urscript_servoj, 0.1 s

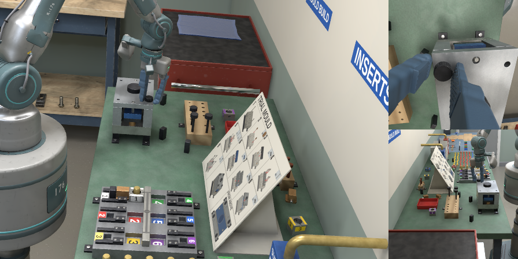R joints -51 25 117 7 40 -38, 308 369 155, -8 2 -100, -99 11 8, 32. Torso joints 276. Base. Camera 658 -1260 967, -10 87 -48, 98 17 11
servoj([-0.8868, 0.4324, 2.0438, 0.1138, 0.7058, -0.6583])
rq_move(165)
set_torso([0.276])
set_base([0.000, 0.000, 0.0000])

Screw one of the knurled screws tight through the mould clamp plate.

servoj([-0.8921, 0.4408, 2.0277, 0.0616, 0.7517, -1.1258])
set_base([0.000, 0.000, -0.0001])
